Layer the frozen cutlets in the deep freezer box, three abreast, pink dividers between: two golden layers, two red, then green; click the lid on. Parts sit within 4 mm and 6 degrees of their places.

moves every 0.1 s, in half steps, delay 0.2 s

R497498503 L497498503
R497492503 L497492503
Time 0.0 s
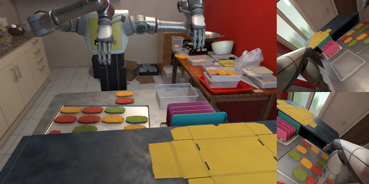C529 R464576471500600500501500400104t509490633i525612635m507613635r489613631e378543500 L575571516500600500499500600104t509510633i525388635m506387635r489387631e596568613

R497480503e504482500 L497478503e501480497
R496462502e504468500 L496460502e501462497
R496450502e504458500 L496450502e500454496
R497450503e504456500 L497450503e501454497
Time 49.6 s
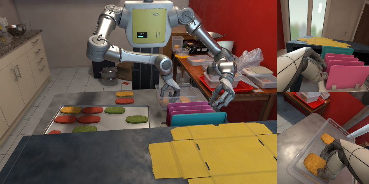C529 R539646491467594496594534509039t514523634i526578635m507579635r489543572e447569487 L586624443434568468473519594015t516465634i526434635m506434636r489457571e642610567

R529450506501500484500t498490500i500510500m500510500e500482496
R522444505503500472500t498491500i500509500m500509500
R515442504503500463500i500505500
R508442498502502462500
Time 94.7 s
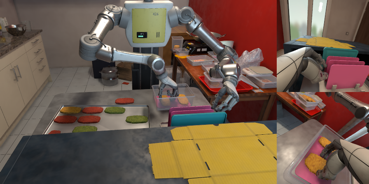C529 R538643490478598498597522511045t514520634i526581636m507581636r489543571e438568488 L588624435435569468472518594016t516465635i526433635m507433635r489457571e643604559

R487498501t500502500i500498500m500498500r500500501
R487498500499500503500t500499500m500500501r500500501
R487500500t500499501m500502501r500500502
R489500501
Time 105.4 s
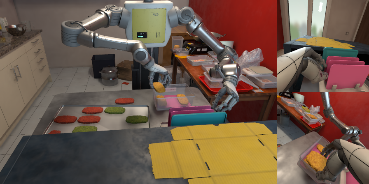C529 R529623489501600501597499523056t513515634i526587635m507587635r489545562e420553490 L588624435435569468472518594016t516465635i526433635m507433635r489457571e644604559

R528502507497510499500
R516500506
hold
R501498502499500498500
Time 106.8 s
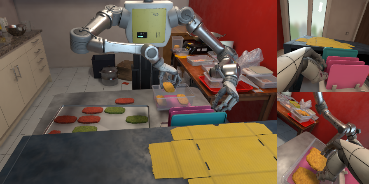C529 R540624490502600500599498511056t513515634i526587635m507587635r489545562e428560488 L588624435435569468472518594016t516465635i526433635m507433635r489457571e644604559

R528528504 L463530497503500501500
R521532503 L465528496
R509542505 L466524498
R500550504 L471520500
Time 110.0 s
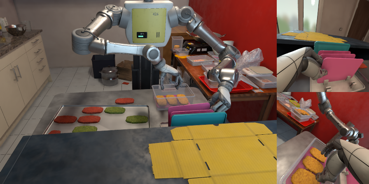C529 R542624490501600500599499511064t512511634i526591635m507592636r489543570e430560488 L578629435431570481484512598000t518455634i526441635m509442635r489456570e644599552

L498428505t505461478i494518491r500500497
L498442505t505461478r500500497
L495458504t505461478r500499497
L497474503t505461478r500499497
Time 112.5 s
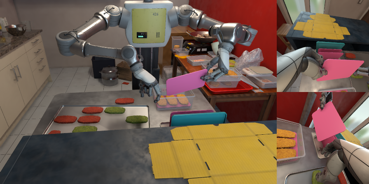C529 R511623455501600500578499437065t512511634i526591635m507592636r489543571e407566499 L575594457435574517471456585000t518456634i529443634m507442635r489453560e654567541

R468510427497540499500 L493510543539492498500t504461478i493517492
R473512427498540501500 L492516545539492498500t504461478
R476516425498540501500 L491518544539492498500t505460478
R480518423498540501500 L491522544539490498500t505460478
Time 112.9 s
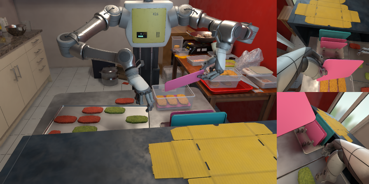C529 R505624441501600499559499420065t512511634i526591635m507592636r489543571e408568499 L574596465434569530466437570000t517456634i530444634m507442635r489453560e653563538

R483522424498540501500 L491522544537490498500t505460478
R486524423497540499500 L492524545537490498500t505460478
R487524424497540499500e559516479 L494524545537490498500t505460478i491516492
R487524429498536501500e560514481 L494524545537490498500t506460478
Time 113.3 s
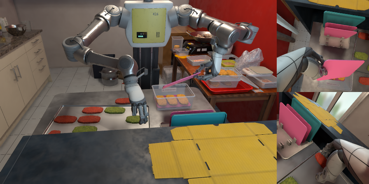C529 R500629423500600499530499405065t512511634i526591635m507592636r489543571e415572497 L572601475432559544460420545000t517456635i530444634m507442635r489453560e652562535

R489522437496532502500e559514484 L494522545537492498500t506460478
R491528458496522502500 L493522543535492499500t506460478i491517491
R496532478498514501500 L493518536530492499500t506460478
R498528492 L494514529524494500500t506460478
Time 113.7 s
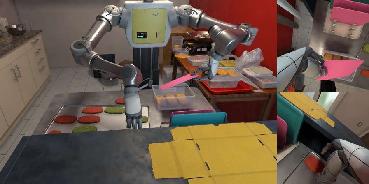C529 R497634408500600499506499400065t512511634i526591635m507592636r489543571e426576494 L571606485429546554457412520000t517456635i530444634m507442635r489453560e651564534

R500516500 L495508522517496499500t506460478
L496504515509498500500t506460478i493519491
L497502508504500500500t506460478
L500500504502500499500t506460478m498518490
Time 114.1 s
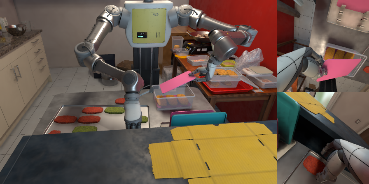C529 R497639406500600498502498400065t512511634i526591635m507592636r489543571e430579493 L570608490427538557456410503000t517456634i528443635m507443635r489453560e650565534

Lt506460478i496521490m498516491
Lt506460478i497521489
L496498502t506460478
L495498503498500501500t506460478
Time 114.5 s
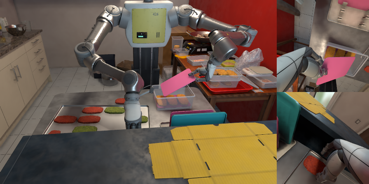C529 R497639406500600498502498400065t512511634i526591635m507592636r489543571e430579493 L570609491427537557456410502000t518455634i526441635m508444635r489453560e650566534

L487502501495498503500t506460478i496521490
L478508499489496505500t506460478
L469522499485496507500t506460478
L464532499485496505500t506460478
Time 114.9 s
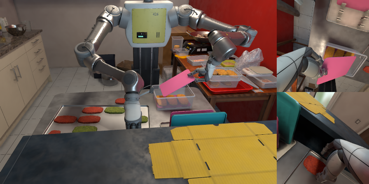C529 R497639406500600498502498400065t512511634i526591635m507592636r489543571e430579493 L569609490426538556457410504000t518455634i525441635m508444635r489453560e650566534

L469540499490498498500t506460478
L478542501497498493500t506460478
L489534501t506460478
L496524502t506460478
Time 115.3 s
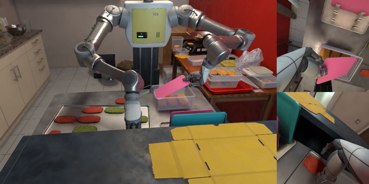C529 R497639406500600498502498400065t512511634i526591635m507592636r489543571e430579493 L563617489425541552458410511000t518456634i526442635m508444635r489453560e649571535

R499498503 L499512503t506460478
L499502503499500498500t506460478
Lt506460478
Lt506460478
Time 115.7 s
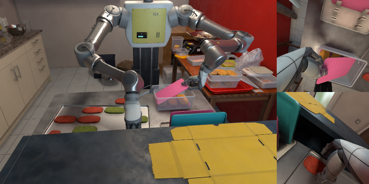C529 R497639406500600498502498400065t512511634i526591635m507592636r489543571e430579493 L562622489425542551456411510000t518456634i526442635m508444635r489453560e648574534

R499502503t500502500i500498500m500498500 Lt504469485i496516493m497512493
R500516504t500505500 L499498503497500499500t501489496i499505498m499504498
R502532508499500498500t500501500i500499500 L497498503496500495500t500501500i500499500m501500500
R499538507 L496494506489502490500m502500500
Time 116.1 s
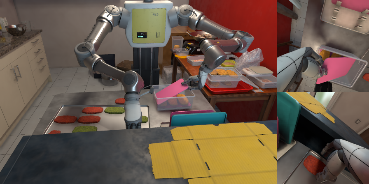C529 R497640406500600498502498400063t512512634i526590635m507591636r489543571e430579493 L562621489426543551456411511000t517456634i526441635m505444635r489453560e648574534

R500532504 L494492507483504486500i500499500m501499500
R497520503 L494494507479506483500t500500499i500499500
R498510505 L495500509478506481500t500502499i500498499m501497499
R499504503 L498506510477506480500t499507499i500494499m500492499r500501503
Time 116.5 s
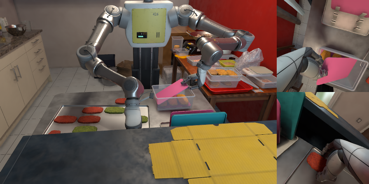C529 R497648407500600498502498400061t512512634i526590635m507590636r489543571e432583495 L562621490430553548449416519002t517458635i527439636m508442636r489453560e648572534

R499504503 L507510510478504481500t499508500i500491500m499491500r500503506
R499504503 L535506510486502489500t499505500i499493500m499494500r500503507
L565496512i499498500r500502507
L576472511i499501500m499500500
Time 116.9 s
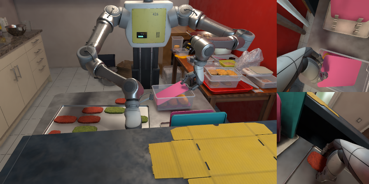C529 R497649407501600498502498400061t512512634i526590635m507589635r489543571e432584495 L563623491440569541440428534017t516465634i527431635m508434635r489456565e648571534

L568452508r500500503
Rm500501500 L547450507i500501500
L527462505i500502500
Rt500499501 L512476503i500502500
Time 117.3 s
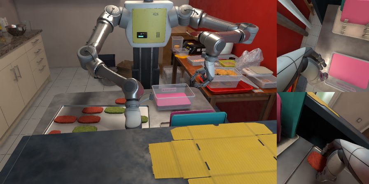C529 R497649407500600498502498400061t512512634i526590635m507589635r489543571e432584495 L578617493440570540439428534018t516466634i525431635m507433635r489457571e656564543

L507486501
hold
hold
hold
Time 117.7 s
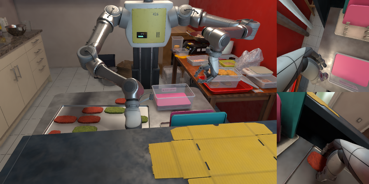C529 R497649407500600498502498400061t512513634i526590635m507589635r489543571e432584495 L581613493440569540439428534017t516466634i525433635m507433635r489457571e659559546

Rt499497500i500502500m500503500
Rt499496500m500504500
hold
R499502503t499495499m501505500
R499500503
R499492503
R498478501m500505501
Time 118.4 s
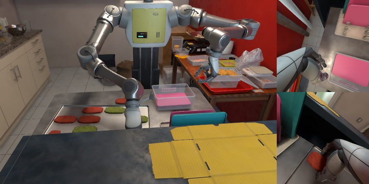C529 R497649407500600498502498400063t512512634i526592635m507590635r489543571e432584495 L581613493441569541439428534017t516466634i525433635m507433635r489457571e659559546

R498464501t500501500
R497460503t500502500m500499500e495474489
R497472503m500497499e498482492
Rm500497500
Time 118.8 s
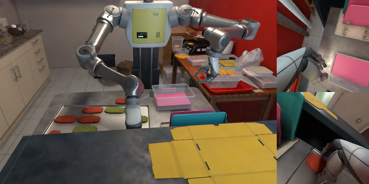C529 R498644407501600498502498400069t512508633i526592635m507595636r489543571e431583495 L581613493441569541439428534017t516466634i525433635m507433635r489457571e659559546

hold
hold
R496476502t500503500i500498500m500498500
R498454505t501506501i500494500m500495500
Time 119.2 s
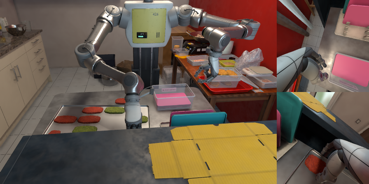C529 R498642407500600498502498400066t512509634i526592635m507592635r489543571e430580494 L581613493441569541439428534017t516466634i525433635m507433635r489457571e659559546

R506442517498492501500t501509501i500491500m500492500
R514446531500484500500t501505500i500495500m500495500
R524462548500474500500t501503500i500495500m500495500
R532480560500466500500t501503500m500496500e476488505
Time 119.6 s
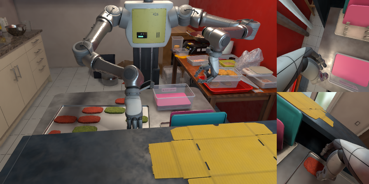C529 R499633409500600497505497400052t513516634i526584635m507585636r489543571e428577494 L581613493441569541439428534017t516466634i525433635m507433635r489457571e659559546

R536494569500462500500t500501500i500499500m500498500e478488504
R536494569502460499500t500507499i499497500m500497499r500501498e480492505
R538496568502460499500t500502500i500499500m500499500r500500501e483496506
R538496568502462499500t500503500i500498500m500498500r500500501e488494503
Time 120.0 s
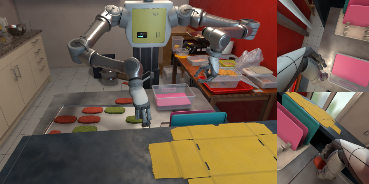C529 R505629419500600497525497403046t513519634i526581635m507581636r489543571e422574495 L581613493441569541439428534017t516466634i525433635m507433635r489457571e659559546

R536496569502462499500t500498500i500501500m500501500e489490501
R536494567500462500500t500499500i500501500
R536494567500462500500m500501500
R538494568502460499500
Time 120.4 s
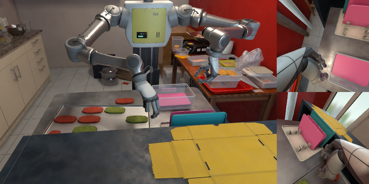C529 R514629435501600497554497416042t514522634i525580635m507580635r489543571e418573496 L581613493441569541439428534017t516466634i525433635m507433635r489457571e659559546

R538494568502460499500
R538494568502462499500
R536494567502462499500
R536494567502462499500
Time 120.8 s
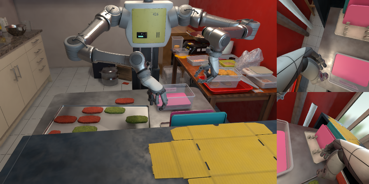C529 R522628449502600498575497434043t514521634i525581635m507581635r489543571e418571495 L581613493441569541439428534017t516466634i525433635m507433635r489457571e659559546

R536494569500462500500
R538494568500462500500e519474484
R538494568502462499500e521472484
R538494568502462499500
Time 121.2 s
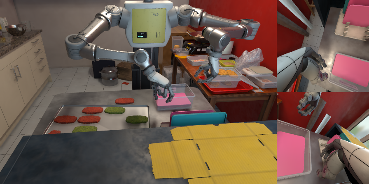C529 R530627463502600498590497457043t514521634i526581635m507581635r489543571e419569494 L581613493441569541439428534017t516466634i525433635m507433635r489457571e659559546

R536496567500462500500
R536494567500462500500
R536494567502462499500
R535498566503464501500
